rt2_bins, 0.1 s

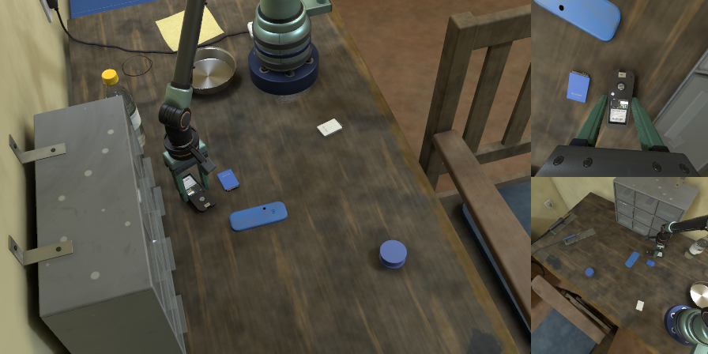R 310 -286 13, 0 0 -100, 38 -93 0, 43. Camera 1117 -263 1067, -60 10 -79, 25 97 -7

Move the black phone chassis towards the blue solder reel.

0 128 128 132 128 128 128 148
